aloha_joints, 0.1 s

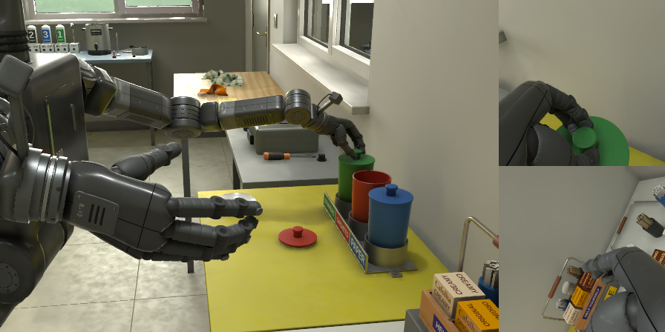R joints 1 54 56 115 -94 78 -90, 384 -468 461, 64 76 -8, 70 -63 -34, 96, tips 15 -12 123, 21 106 124, 4 106 125, -13 107 122, -28 104 102. L joints 56 40 -39 63 21 -55 82, 702 441 184, 51 -18 -84, -54 -83 -15, 19, tips 17 -31 123, 24 -66 126, 6 -64 124, -10 -43 56, -22 -41 51. Torso joints 343. Base. Camera 433 -979 662, -2 94 -34, 100 1 0
[0.975, 0.694, -0.684, 1.091, 0.359, -0.955, 1.432, 0.20, 0.017, -0.031, 0.123, 0.024, -0.066, 0.126, 0.006, -0.064, 0.124, -0.010, -0.043, 0.056, -0.022, -0.041, 0.051, 0.023, 0.935, 0.983, 2.008, -1.647, 1.365, -1.569, 1.00, 0.015, -0.012, 0.123, 0.021, 0.106, 0.124, 0.004, 0.106, 0.125, -0.013, 0.107, 0.122, -0.028, 0.104, 0.102, 0.343, 0.000, 0.000, 0.000]

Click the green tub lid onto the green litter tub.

[0.986, 0.695, -0.681, 1.099, 0.363, -0.974, 1.425, 0.35, 0.016, -0.021, 0.124, 0.024, -0.075, 0.125, 0.006, -0.073, 0.124, -0.010, -0.042, 0.058, -0.021, -0.040, 0.053, 0.022, 0.934, 0.983, 2.007, -1.647, 1.365, -1.570, 1.00, 0.015, -0.012, 0.123, 0.021, 0.106, 0.124, 0.004, 0.106, 0.125, -0.013, 0.107, 0.122, -0.028, 0.104, 0.102, 0.343, 0.000, 0.000, 0.000]
